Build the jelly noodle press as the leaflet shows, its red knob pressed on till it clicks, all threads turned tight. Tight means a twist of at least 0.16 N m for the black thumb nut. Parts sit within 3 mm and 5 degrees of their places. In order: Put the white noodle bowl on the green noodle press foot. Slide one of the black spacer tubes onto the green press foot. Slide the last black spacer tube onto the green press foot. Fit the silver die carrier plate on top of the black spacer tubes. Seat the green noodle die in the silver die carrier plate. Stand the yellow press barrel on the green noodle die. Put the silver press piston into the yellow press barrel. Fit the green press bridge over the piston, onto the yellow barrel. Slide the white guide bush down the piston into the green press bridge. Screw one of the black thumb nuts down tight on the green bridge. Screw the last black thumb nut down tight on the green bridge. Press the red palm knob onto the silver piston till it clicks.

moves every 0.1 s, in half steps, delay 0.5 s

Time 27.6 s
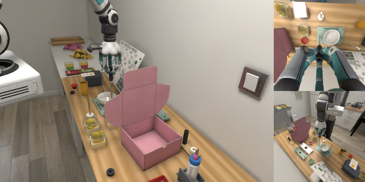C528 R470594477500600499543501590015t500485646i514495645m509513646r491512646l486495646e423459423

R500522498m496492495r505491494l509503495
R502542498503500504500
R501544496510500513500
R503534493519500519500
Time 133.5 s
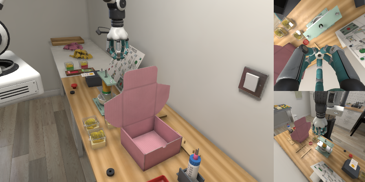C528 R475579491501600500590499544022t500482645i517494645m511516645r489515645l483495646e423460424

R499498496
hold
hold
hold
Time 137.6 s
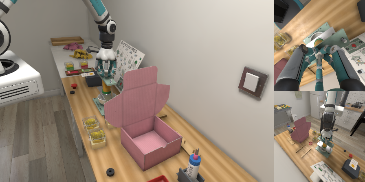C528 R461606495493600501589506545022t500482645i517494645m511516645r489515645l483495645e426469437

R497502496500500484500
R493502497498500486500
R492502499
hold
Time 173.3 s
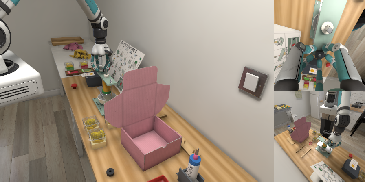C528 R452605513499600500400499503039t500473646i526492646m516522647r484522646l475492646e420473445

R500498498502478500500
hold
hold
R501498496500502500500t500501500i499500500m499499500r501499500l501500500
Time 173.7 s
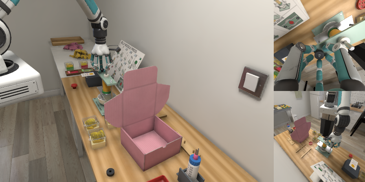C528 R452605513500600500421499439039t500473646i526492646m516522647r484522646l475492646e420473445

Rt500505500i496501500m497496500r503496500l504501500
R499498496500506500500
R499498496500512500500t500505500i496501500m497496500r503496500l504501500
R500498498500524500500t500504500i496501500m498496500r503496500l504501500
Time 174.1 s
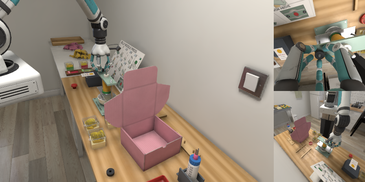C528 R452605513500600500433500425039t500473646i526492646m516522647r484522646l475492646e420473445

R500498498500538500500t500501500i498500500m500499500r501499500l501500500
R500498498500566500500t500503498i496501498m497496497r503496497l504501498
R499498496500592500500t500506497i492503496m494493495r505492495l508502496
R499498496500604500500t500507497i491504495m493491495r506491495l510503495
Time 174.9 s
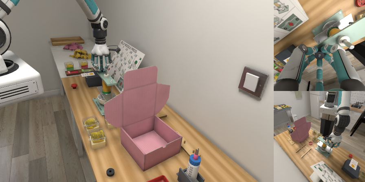C528 R452605513500600500409500459026t500480646i520493646m513516646r488518646l480494646e420473445

R500496498500606500500
R500496498500606500500
R502496498500606500500
R502496498500606500500
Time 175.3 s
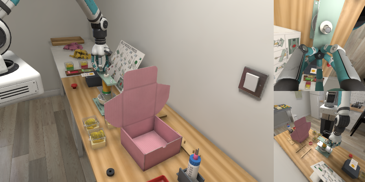C528 R452605513500600500407500536024t500481646i519493645m512515646r488517645l480494645e420473445

R502496498500606500500
R502496498500606500500
R502496498500606500500
R501496496500606500500
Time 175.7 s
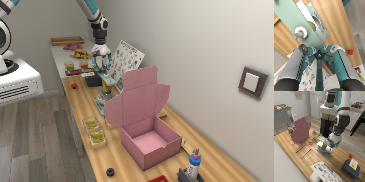C528 R452605513500600500460500592024t500481646i519493645m512515646r488517645l481494645e420473445

R501496496500606500500
R502496498500606500500
R502496498500608500500
R501496496500608500500
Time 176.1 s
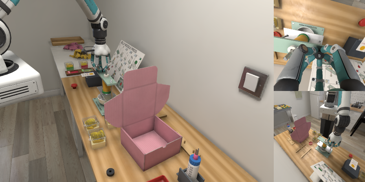C528 R452605513500600500537500593024t500480646i519493645m512515646r489516645l481494645e420474445

R501496496500606500500t500507496r506493496l510501495
R501496496500606500500
R501496496500606500500
R499496496500606500500
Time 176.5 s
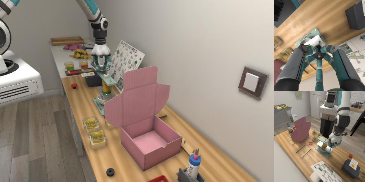C528 R452605513500600500592501539024t500480646i519493645m512515646r488516645l481494645e420474445

R500496498500606500500
R500496498500606500500
R499496496500606500500
R501496496500606500500
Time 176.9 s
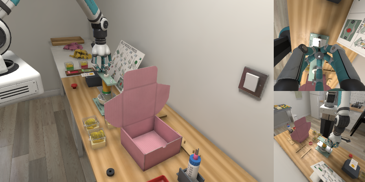C528 R452605513499600500592501461023t500480646i519493645m512515646r488516646l481494645e420474445

R502496498498598500500
R500496498498562500500
hold
R499496496502504500500t500505497i493503496m494494496r505495496l508501496
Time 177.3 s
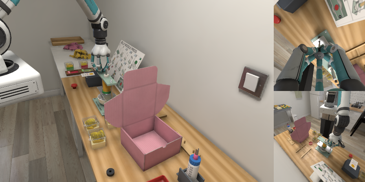C528 R452606513499600500537500407024t500480646i519493645m512515646r488516646l480494645e420474445

Rt500504498i495502497m495496497r504496497l507501497
hold
hold
hold
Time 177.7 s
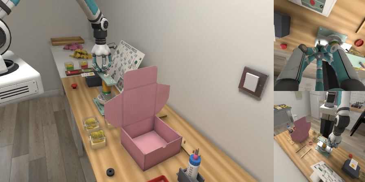C528 R452606513499600500481499402024t500480646i519493645m512515646r488516646l480494646e420474445

hold
R499494496
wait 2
R499496496500496500500t500504498i496502498m496497497r503497498l505501497
R499496496500490500500t500501499i499501499m499499499r501499499l502500499
R500496498500478500500t500499500i501500500m501500500r500501500l499500500
R500496498500462500500m501500500r500501500
R500496498500434500500t500499500i501499500m501501500r500501500l499500500
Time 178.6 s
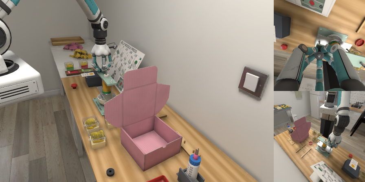C528 R452605513499600500481500402024t500480646i520492645m512516646r488517646l480493646e420473445

R501496496502408500500t500499500r500501500l499500500
R501498496502396500500t500497500i503499500m502502500r499503500l497499500
R500498498500394500500t500496500m502503500r498503500l497499500
R500498498500394500500t500497500i501500500m502502500l497499500
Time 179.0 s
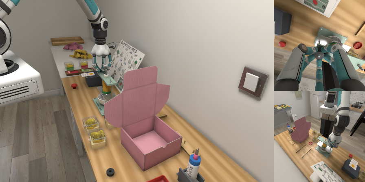C528 R452605513499600500497500400027t500478646i521493646m513517646r487518646l479493646e420473445

R500498498502394500500t500498500i502500500m502503500
R499498496502394500500i502500501r499501501l498500501
R499498496500394500500t500499501r499501501
R499498496500394500500i502500501
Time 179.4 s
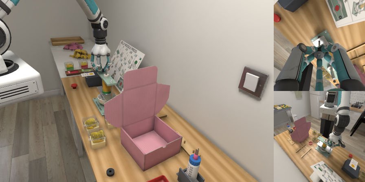C528 R452605513499600500557500418030t500476646i522492645m514518646r487519646l478493646e420473445

R500498498500394500500r499501500l499500500
R500498498500394500500m500501501
R500498498500394502500
R499498496502394502500
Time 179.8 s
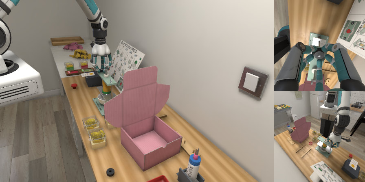C528 R452605513500600500599500483036t500474646i524492646m516521646r485521646l475492646e420473445

R501498496502394500500
R501498496502394500500
R500498498500394500500
R500498498500394500500
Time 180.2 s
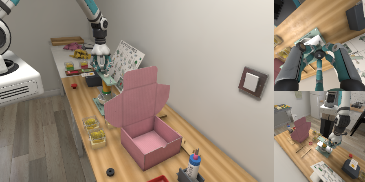C528 R452605513500600500581500558038t500473647i526492646m516522646r484522647l474492647e420473445

R500498498500394500500
R499498496502394500500
R499496496502394500500
R502496498502394500500
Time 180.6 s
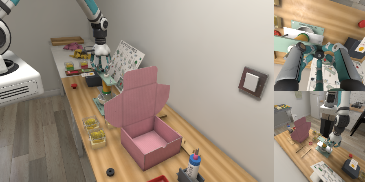C528 R452605513499600500516500599039t500473647i526492646m516522647r484522647l474492647e420473445

R502498498500394500500
R499498496500394500500
R499498496502402500500
R500498498502438500500
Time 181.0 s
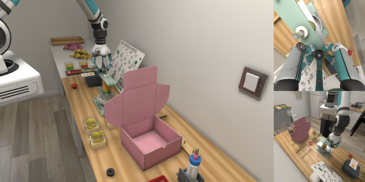C528 R452605513499600500441499580039t500473647i526492646m516522647r484522647l474492647e420473445

hold
R500498498500496500500
hold
hold
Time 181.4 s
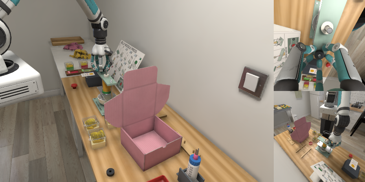C528 R452605513499600500401499515039t500473647i526492646m516522647r484522647l474492647e420474445

R499498496500502500500t500503500i499500500m498498500r501498500l502500500
R499498496500504500500t500506500i496501500m496495500r503496500l505501500
R499498496500506500500r503496500
R500498498500512500500t500505500i496502500m496495500r503496500l505502500
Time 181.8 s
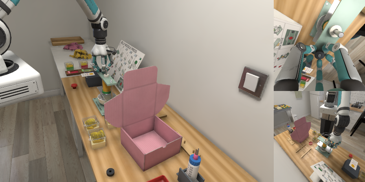C528 R452605513499600500400499496039t500473647i526492646m516522647r484522647l474492647e420473445

R500498498500524500500i495502500r503496500l504502500
R499500496500538500500t500503498i497501498m498496497r502497498l503501498
R499500496500566500500t500506496i493502496m495493495r505493496l507502496
R499498496500592500500t500509495i490504494m492490493r506491494l511503494
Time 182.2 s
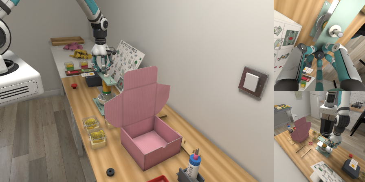C528 R452605513499600500400499498033t500477647i524492647m514520647r485520647l476492647e420473445

R500496498500602500500r507490494l512503494
R500496498500606500500t500509496i490504495
R499496496500606500500m492491494l511502494
R499496496500606500500
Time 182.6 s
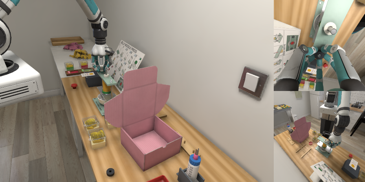C528 R452606513499600500402499521026t500479647i520493646m512516647r488517647l479494646e420474445

R499496496498606500500l511501494
R499496496498606500500
R499496496500606500500
R499496496500606500500
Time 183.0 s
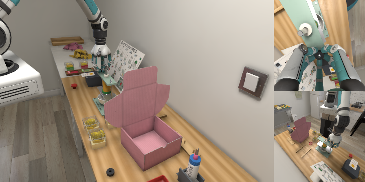C528 R452606513499600500444500583023t500481646i519493645m512515646r488516646l481495645e420474445

R499496496500606500500
R499496496500606500500
R499496496500606500500
R499496496500606500500
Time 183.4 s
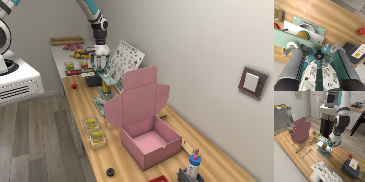C528 R452606513500600500519500598023t500481646i519493645m512515646r488517646l481494645e420474445

R499496496500606500500
R499496496500606500500i490504495m491492494r506490494l511500495
R499496496500606500500
R499496496500606500500
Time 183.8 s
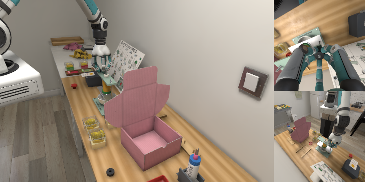C528 R452606513500600500583500555023t500481646i519493645m512516646r488517646l481495645e420474445

R500496498500608500500i491507495m488494494r502489495l512497495
R502496498500604500500i492508495m485496494l512497495
R501496496500578500500
R499498494500552500500i495508496m483499494r499485494
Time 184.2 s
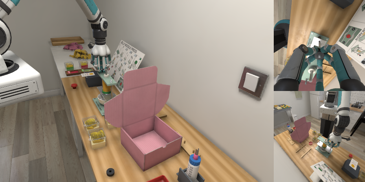C528 R452606513500600500598500480023t500481646i519492645m513514646r490517645l480496645e420473445

R499498496500540500500t500509495i495510496m487496494r497485494l513496494
R499498496500536500500i496512496r495484494l514495494
R500498498500498500500i497514496r494484495l514493494
hold
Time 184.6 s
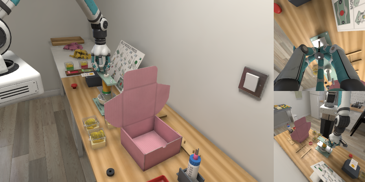C528 R452606513500600500558500419023t500481646i517492645m515513645r493519645l480495645e420474445

Ri494504497m490496496l514493494
Ri494499498m491496496r495486496
hold
Ri495498498m493496496r499490496l511499495
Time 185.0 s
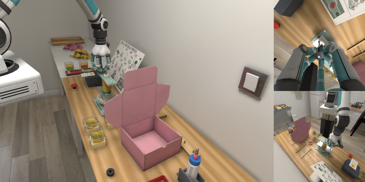C528 R453606513500600500536500407023t500480646i519494645m512514645r494519644l480497645e420474445

Rt500504498i497499499m496498498r503498498l506498498
R500496500t500499500i500501500m499500500r505503500l499500500
R500494498i501500500m499500500r505504500
R500494498t500499500m500501500r504504500l499499500
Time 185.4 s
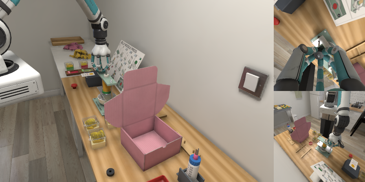C528 R453606513500600500543500410023t500479647i519500644m510515645r490516645l480495645e420474445

R500476498t500499500i501499499r502502499l499499500
R500452498500498500500t500498500i501499500m500501499r502503499l498498500
R500422486500492500500t500494500i505497500m503505499r498505499l495497500
R499400468500486500500t500494500i506495501m504506500r495505501
R497402438500480500500i505494502m504506501r494503502l496498501
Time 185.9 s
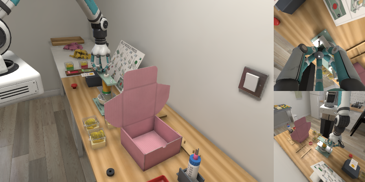C528 R452605513500600500542500409026t500478647i521500645m512516646r488517646l478495646e420474445

R497424408500478500500i503495502r495501502
R496458387500480500500i502496502m502502501
R496486377500482500500i501498501l499499500
R496502373498484500500
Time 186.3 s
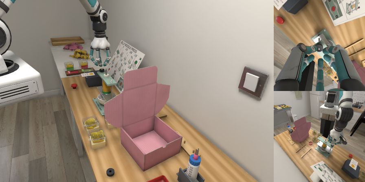C528 R452593512500600500546500411032t500474647i523498644m513518645r490521645l476493646e418469441

R496506373498484500500r499501500
R500508373498484500500i500499500
R504508372500484500500
R510506373500484500500
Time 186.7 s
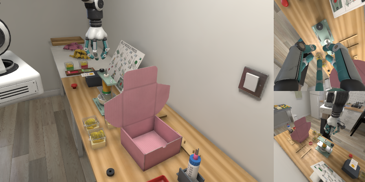C528 R451580492500600501559500419041t500471647i527492647m516523646r484523647l473492647e412455423

R514506373498484500500
R522508373498484500500
R528508375498484500500
R535508378498484498500
